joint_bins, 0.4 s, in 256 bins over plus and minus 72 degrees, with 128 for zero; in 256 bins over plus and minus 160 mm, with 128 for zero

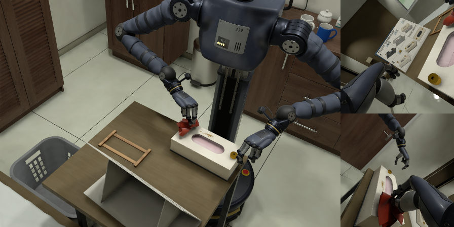R joints 8 57 -61 134 14 -22 9, 309 -55 906, 32 32 -89, 30 86 42, 0, tips 18 36 125, 26 51 126, 6 49 126, -10 43 56, -22 42 51. L joints -15 59 -20 133 11 -35 23, 420 221 931, 42 0 -91, -74 58 -34, 50, tips 15 -14 124, 23 -79 125, 6 -80 125, -10 -41 66, -22 -39 59. Torso joints 778. Base. Camera 1347 292 1974, -67 -29 -69, -44 90 5

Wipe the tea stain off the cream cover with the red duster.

124 118 125 123 117 126 130 0 128 128 128 128 128 128 128 128 128 128 128 128 128 128 128 128 128 128 128 128 128 128 134 128 128 128 128 128 128 128 128 128 128 128 128 128 128 128 128 128 128 128
